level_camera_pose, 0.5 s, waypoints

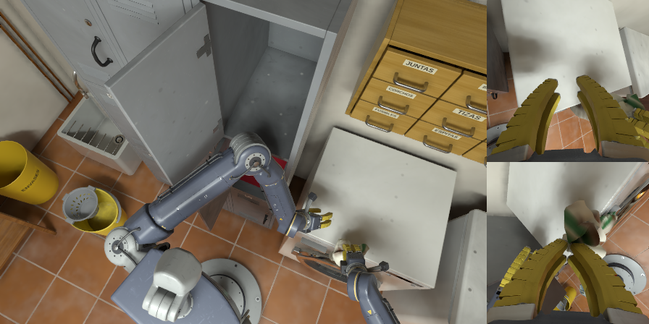R 383 1240 169, 13 80 58, 5 58 -81, 2. L 309 1268 305, 68 69 27, 72 -54 -43, 32. Camera 2229, -1 92 39, 100 1 0
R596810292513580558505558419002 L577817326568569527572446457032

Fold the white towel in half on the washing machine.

R599819300513580558505558419000 L577817326568569527572446457030
